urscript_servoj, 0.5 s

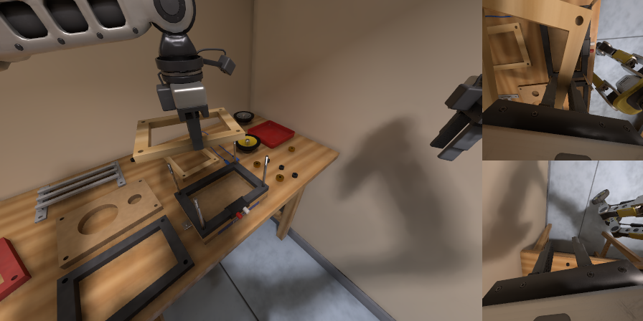R joints 132 74 -112 97 -77 107 -39, 390 -413 1115, 0 0 -100, -88 47 0, 37. L joints 114 30 -93 98 112 -97 2, 415 95 1116, 0 1 -100, -92 -39 -1, 22. Torso joints 422. Base. Head 0 40. Camera 125 0 1305, 77 0 -64, 0 -100 0
servoj([2.2954, 1.2924, -1.9519, 1.6985, -1.3354, 1.8589, -0.6758]) # right
rq_move(170) # right
servoj([1.9971, 0.5209, -1.6183, 1.7106, 1.9539, -1.6869, 0.0323]) # left
rq_move(205) # left
set_torso([0.422])
set_base([0.000, 0.000, 0.0000])
set_head([-0.0016, 0.6995])

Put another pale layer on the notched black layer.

servoj([2.2957, 1.2935, -1.9516, 1.7000, -1.3356, 1.8590, -0.6752]) # right
servoj([2.0425, 0.4323, -1.6227, 1.8214, 2.0152, -1.6105, 0.5194]) # left
rq_move(254) # left
set_base([0.000, 0.000, -0.0004])
